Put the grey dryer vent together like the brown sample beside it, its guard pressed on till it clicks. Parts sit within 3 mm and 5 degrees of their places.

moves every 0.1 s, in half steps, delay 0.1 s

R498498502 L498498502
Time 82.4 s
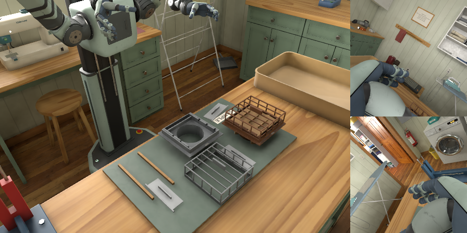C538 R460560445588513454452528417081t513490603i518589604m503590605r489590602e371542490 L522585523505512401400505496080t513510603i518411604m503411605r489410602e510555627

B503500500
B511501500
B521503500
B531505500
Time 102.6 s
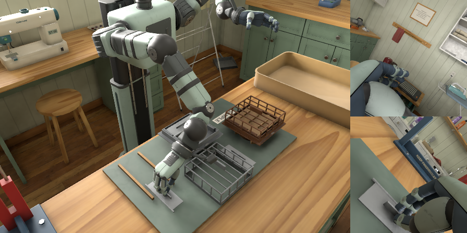C538 R486665380482596478429472435001t513532604i520545606m505545606r492534556e485586451 L570585491505512401400505496080t513510603i518411604m503411605r489410602e558554594

Rt501511496m500496497
R496500501i498493498
R496484503496500501500r500500498
R497464508490498501500t501509497i499493497r500500498
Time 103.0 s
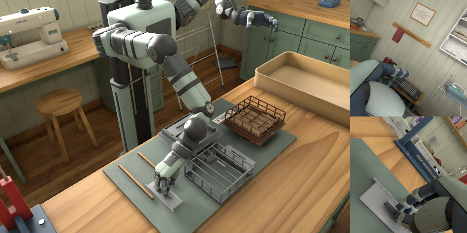C538 R486665380481596478429472435000t513534604i520545606m505545605r492534553e485586451 L570585491505512401400505496080t513510603i518411604m503411605r489410602e558554594

R503448522480496503500r500500498
R509442531472496504500
R509450531474496504500i499495498r500500498
R505462523480498503500
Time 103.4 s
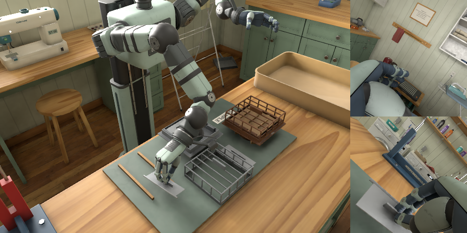C538 R487656383480592466431462438000t512533604i520543605m505545605r492534551e486579455 L570585490505512401400505496080t513510603i518411604m503411605r489410602e558554594

R502480512488498502500
R501494504t502510496r500501498
R498498500500500500500
hold
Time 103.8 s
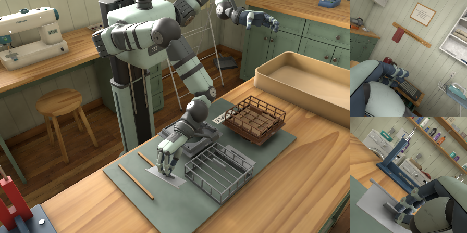C538 R488651386480588457433455441000t512533604i521544605m505546605r492534549e488576458 L570585491505512401400505496080t513510603i518411604m503411605r489410602e558554594

hold
Rr500501499
R499496510500494498500
R503490524499480496500
R508482541499466494500
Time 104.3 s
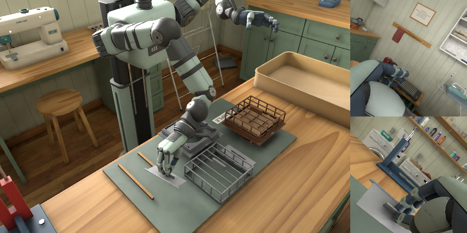C538 R489651387481588457434456440000t513533604i521544605m505546605r492536547e487575459 L570585490505512401400505496080t513510603i518411604m503411605r489410602e558554594

R514478557497454492500
R518478564497446490500
R520480566497444492500
R520484568497444494500
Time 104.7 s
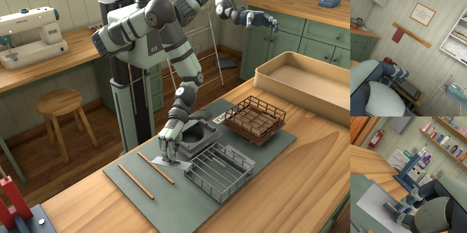C538 R492647397500588452453457423000t513533604i521544605m505546605r492536547e483562464 L570585491505512401400505496080t513510603i518411604m503411605r489410602e558554594

R520488568501444496500
R520490566504444497500
R520492566504444497500
R520498564508444497500
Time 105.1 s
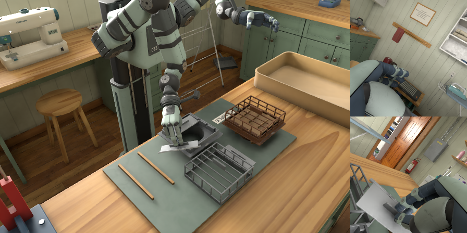C538 R498644411521587456487458410000t513533604i521544605m505546605r492536547e479553469 L570585491505512401400505496080t513510603i518411604m503411605r489410602e559554594

R519502562512446502500
R516502554518450510500
R517504548523454519500
R521504543526458524500
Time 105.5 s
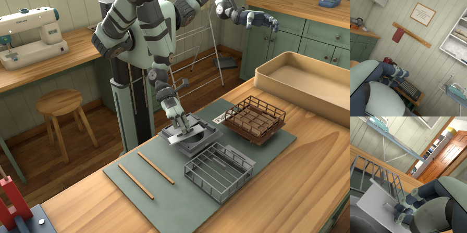C538 R502644425533591474524466409000t513533604i521544605m505546605r492536547e467545465 L570585491505512401400505496080t513510603i518411604m503411605r489410602e559554594

R520504540524462527500
R519502534520468527500
R514502528516474524500
R509502519509484517500
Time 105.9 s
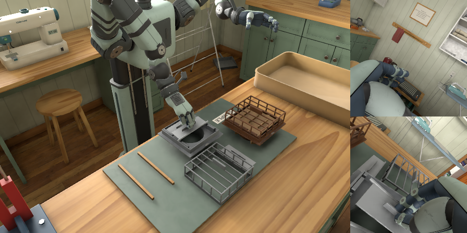C538 R506646433519598497552487416000t513533604i521544605m505546605r492536547e449542458 L570585490505512401400505496080t513510603i518411604m503411605r489410602e559554594

hold
R498500502502498502500
hold
hold
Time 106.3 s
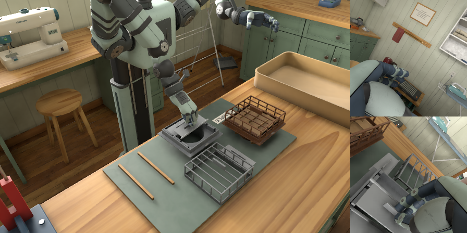C538 R507646436511599502559495419000t513533604i521544605m505546605r492536547e448542458 L570585491505512401400505496080t513510603i518411604m503411605r489410602e559554594

Rt503510496i498495498
hold
hold
R498506500
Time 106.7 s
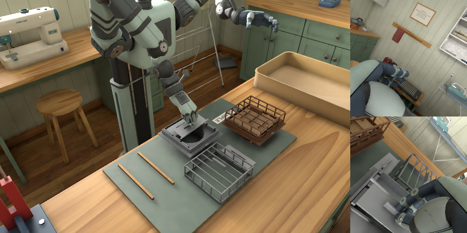C538 R507646436511599502559495420000t513533604i520544605m505545605r492536547e448542458 L570585491505512401400505496080t513510603i518411604m503411605r489410602e559554594

R498512498
R498514498
R498512500
R496508499
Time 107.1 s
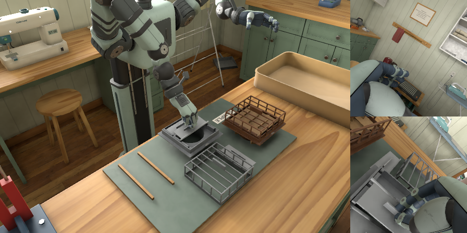C538 R507648436511599502559495420000t513533604i520544605m505545604r492536547e449543456 L570585491505512401400505496080t513510603i518411604m503411605r489410602e559554594

R494506499498500500500
R496506499496500503500e510506497
R498506502495500505500e519506505
R500506502493500507500e526502510
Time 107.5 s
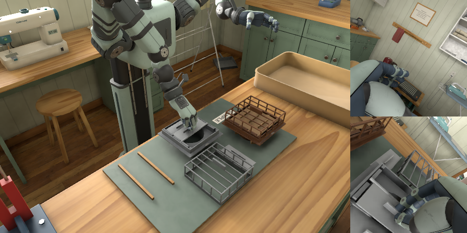C538 R506650435510599501559495420000t513533604i520544605m505546605r492536547e450544455 L570585491505512401400505496080t513510603i518411604m503411605r489410602e559554594

R501504504495500507500
hold
R498500500498500500500
hold
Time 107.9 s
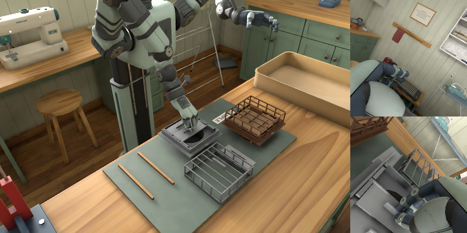C538 R507651436506600498559495420000t513533604i520544605m505546605r492536547e454545457 L570585491505512401400505496080t513510603i518411604m503411605r489410602e558554594

hold
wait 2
Rt501505498i499498499m500498499
Rt501500500i500499500m500499500
Rt500499500i500501500m500501500
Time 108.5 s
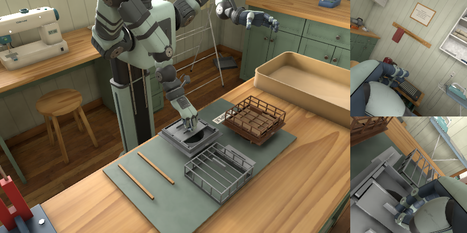C538 R507651435506600497560494420000t513533604i520544605m505546605r492536547e455545457 L570585491505512401400505496080t513510603i518411604m503411605r489410602e558554594

hold
Rt500499500i500501500m500501500
Ri500502500m500502500
Rt500495500i500505500m500505500
Rt500492500i500510500m500508500r500499504
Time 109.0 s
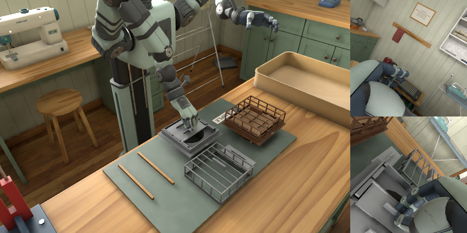C538 R507651435506600497560494420003t513531604i520546605m506547605r492536547e455545457 L570585491505512401400505496080t513510603i518411604m503411605r489410602e558554594

hold
Rr500500505
Rr500499505
hold
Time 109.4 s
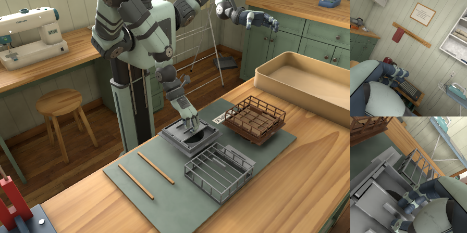C538 R507651435506600497560494420019t513524604i520555605m506555605r492535551e455545457 L570585491505512401400505496080t513510603i518411604m503411605r489410602e558554594

Rr500499503
hold
hold
R500482502497494496500t500502501i500498500m500498501
R504466499495488493500t500503500i499497500m500499500
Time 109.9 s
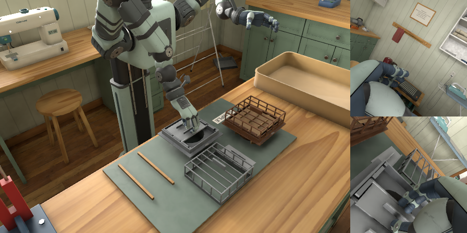C538 R507651435506600497560494420020t513523604i520556605m506555605r492534555e455545457 L570585491505512401400505496080t513510603i518411604m503411605r489410602e558554594

R512466496486474488500t500500501i500498500
R519476493478460487500t500501500m500499500
R529486488471454494500
R534492487466454505500
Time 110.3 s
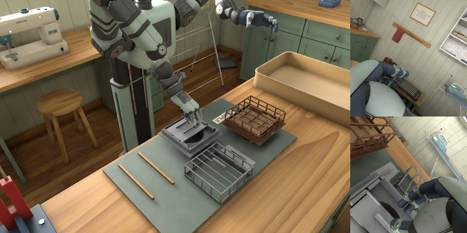C538 R510645435514598490572482433017t513524605i520553606m506554605r492534555e446544455 L570585491505512401400505496080t513510603i518411604m503411605r489410602e558555594

R537496489468458519500
R539496490470460529500
R545498487477460534500
R548500483485458537500
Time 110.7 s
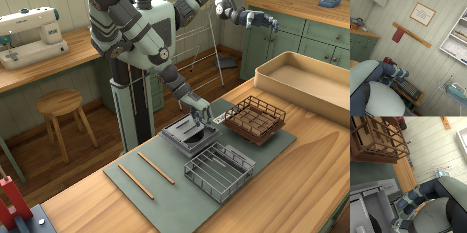C538 R517644431509595471591480464016t513525605i520553606m506553605r492534555e449545454 L570585490505512401400505496080t513510603i518411604m503411605r489410602e558555594

R551502478489454532500
R555504476489448524500
R559506473491446520500
R561506473493446519500
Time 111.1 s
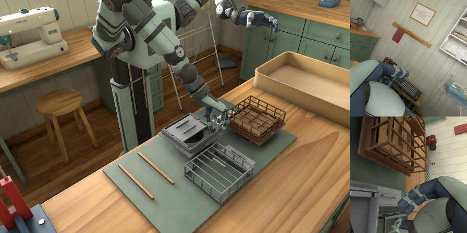C538 R529645426498593462600501498016t513525605i520553606m506553605r492534555e457548455 L570585491505512401400505496080t513510603i518411604m503411605r489410602e558554594

R563506473499446522500
R563506473505448523500
R559506473513452522500
R551502474519458519500
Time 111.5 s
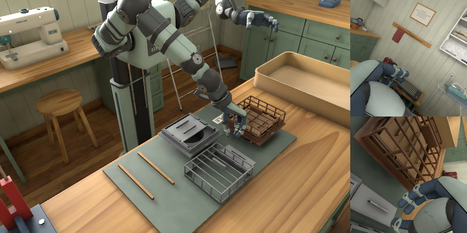C538 R541646421499592460594515532016t513525605i520553606m506553605r492534555e468557452 L570585491505512401400505496080t513510603i518411604m503411605r489410602e558554594

R537500478520466515500
R524498484518474510500
R511496494509486505500
R500496500
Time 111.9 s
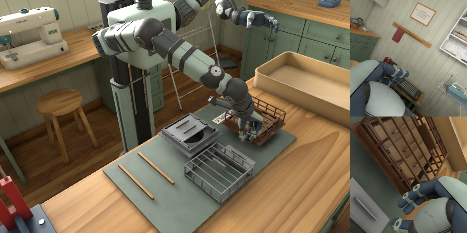C538 R552647416496596473576520561016t513525605i520553606m506553605r492534555e477575448 L570585490505512401400505496080t513510603i518411604m503411605r489410602e558554594

hold
hold
hold
hold
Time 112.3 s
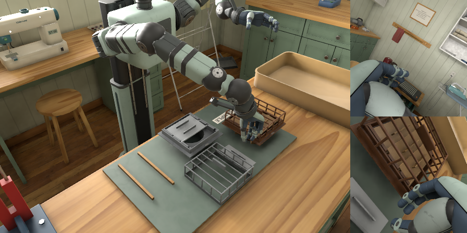C538 R552647416496596474575520563016t513525605i520553606m506553605r492534555e478576448 L570585491505512401400505496080t513510603i518411604m503411605r489410602e558554594

R498500500
hold
R496498501
hold
hold
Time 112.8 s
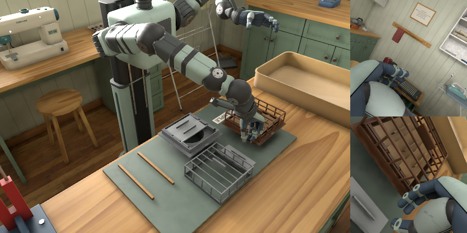C538 R552647416496596474575520562016t513525605i520553606m506553605r492534555e478576448 L570585491505512401400505496080t513510603i518411604m503411605r489410602e558554594

hold
R490506503508500501500
R482514505517500504500
R478528503521502505500
R478538503521502505500
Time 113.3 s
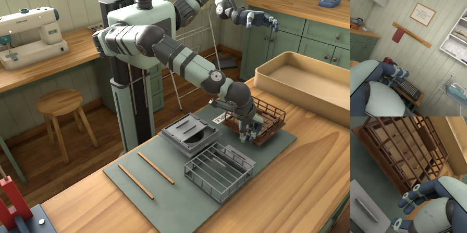C538 R550648416495598479575518564016t513525605i520553606m506553605r492534555e477579446 L570585491505512401400505496080t513510603i518411604m503411605r489410602e558554594

R481550505519500505500
R486554504515500504500
R490552503510500502500
R494544503
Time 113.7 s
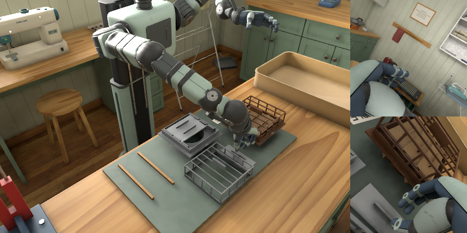C538 R547659417491599493575512565016t513525605i520553606m506553605r492534555e477590443 L570585490505512401400505496080t513510603i518411604m503411605r489410602e558554594

R496532503502500500500
R497520505
hold
Rm500502500
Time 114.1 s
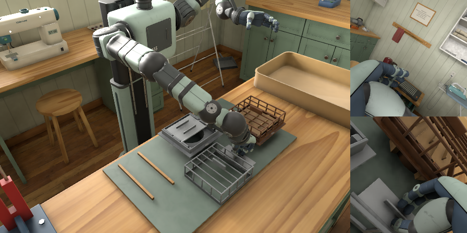C538 R547665417491599496575510565015t513525605i520553605m506553605r492534555e478597443 L570585491505512401400505496080t513510603i518411604m503411605r489410602e558554594

R496506501i500502500
Rm500502501
Rm500502501
Rt500502500i500501501m500501501
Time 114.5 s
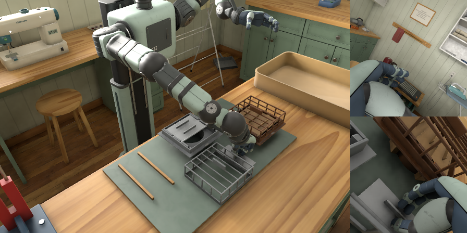C538 R547666417491599496575510565015t513525604i520552605m505553604r492534555e478597443 L570585491505512401400505496080t513510603i518411604m503411605r489410602e558554594

Rt500505500i500497501m500497501
hold
Rt499505500i500495500m500496500
Rt499505500i500494500m500495500
Rt499500500i500494500m500495500
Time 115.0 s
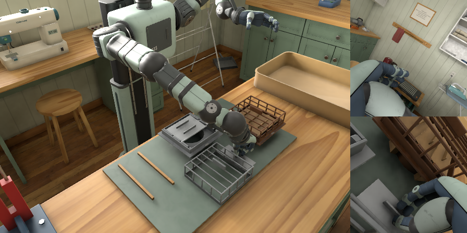C538 R547665417491600496575510566008t513529605i520550606m505550605r492534555e478597443 L570585491505512401400505496080t513510603i518411604m503411605r489410602e558554594

Ri500494499m500495500
Rt500501499i500496499
Rt501507498i499498499m500499499
Rt501512497i499497499m500499499r500500498
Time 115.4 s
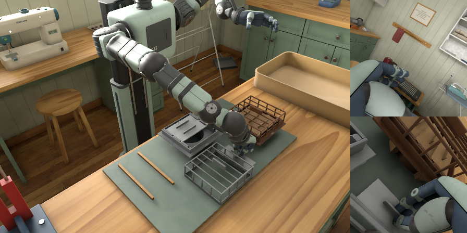C538 R547666417491599496575510565001t512530605i520543605m505543605r492534555e478597443 L570585491505512401400505496080t513510603i518411604m503411605r489410602e558554594

Rt501514495i498496498m499498498
Rt501513496r500500497
Rm500497498
Rr500500498
Rr500500498
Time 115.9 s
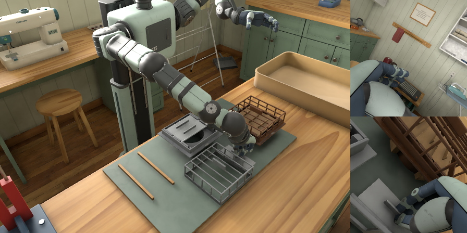C538 R547666417491599496575510565000t512532604i519543605m505544604r492534553e478597443 L570585491505512401400505496080t513510603i518411604m503411605r489410602e558554594

R496502503
R496488503498500500500r500500498
R496470503494500499500
R496452503492500497500i499494498r500501498
R495444505490498498500
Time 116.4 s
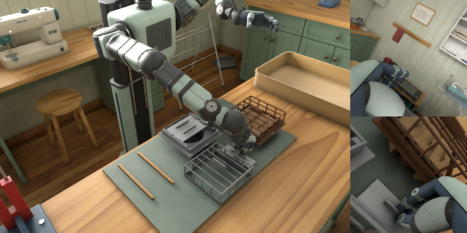C538 R547663417491599494575511565000t512533604i519544605m506545604r492534550e477593443 L570585490505512401400505496080t513510603i518411604m503411605r489410602e558554594

R495446505490498498500
R496452503490500498500t501510496m499495498r500501498
R498472502
R498490502
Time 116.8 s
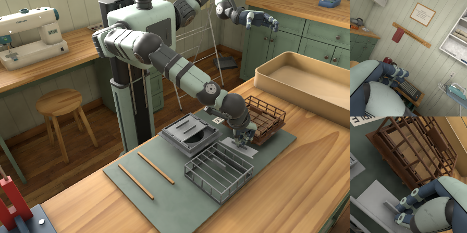C538 R546654417493599487575514565000t512533604i520544605m506545604r492535548e475581444 L570585491505512401400505496080t513510603i518411604m503411605r489410602e558554594

hold
hold
hold
hold
